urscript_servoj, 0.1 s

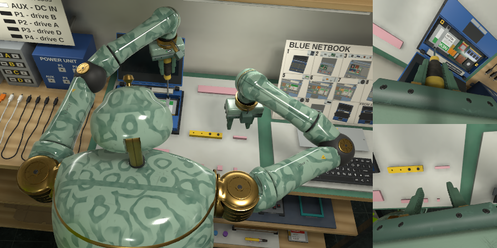R joints 105 65 -71 129 147 -129 102, 419 -269 971, 6 2 -100, 17 -98 -1, 52. L joints 114 -4 -77 47 139 -134 -56, 605 -10 1015, -1 0 -100, -37 93 0, 29. Torso joints 208. Base. Camera -246 -124 1842, 60 3 -80, 8 -100 3
servoj([1.8335, 1.1277, -1.2353, 2.2440, 2.5626, -2.2569, 1.7753]) # right
rq_move(135) # right
servoj([1.9936, -0.0717, -1.3404, 0.8149, 2.4300, -2.3459, -0.9836]) # left
rq_move(188) # left
set_torso([0.208])
set_base([0.000, 0.000, 0.0000])

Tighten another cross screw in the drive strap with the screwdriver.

servoj([1.8331, 1.1267, -1.2356, 2.2422, 2.5623, -2.2571, 1.7747]) # right
servoj([1.9445, -0.0911, -1.2269, 0.8115, 2.3636, -2.4395, -1.3857]) # left
rq_move(254) # left
set_base([0.000, 0.000, 0.0004])
